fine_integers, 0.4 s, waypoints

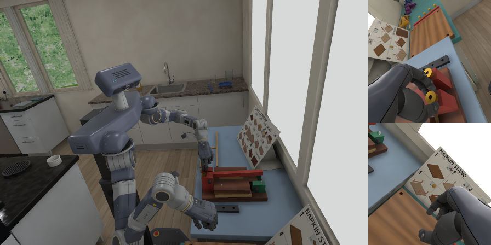R 414 -359 242, 0 0 -100, 99 17 0, 18, tips 15 24 125, 16 69 125, 7 44 74, -10 40 66, -22 39 59. L 377 95 140, 0 1 -100, -23 97 1, 18, tips 16 -32 124, 24 -65 125, 6 -66 125, -10 -41 58, -21 -40 53. Base. Camera 487 -846 887, -18 88 -43, 98 13 -13
41400,-35865,24218,20204,24036,-41,1782,1498,2362,12481,1558,6913,12542,656,4374,7378,-985,4003,6571,-2161,3910,5902,37656,9478,14037,3696,-31193,-191,1786,1624,-3245,12377,2381,-6478,12520,574,-6583,12517,-962,-4097,5807,-2121,-3958,5292,0,0,0

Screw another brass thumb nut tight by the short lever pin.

41411,-35845,24224,20201,24036,-39,1768,1518,2285,12478,1553,6898,12538,653,4389,7386,-990,3995,6571,-2139,3911,5904,37886,9463,14072,-9961,-29747,-64,313,1493,-3966,12171,2326,-5923,12328,573,-6165,12340,-1062,-4218,5661,-2106,-4031,5207,0,0,0
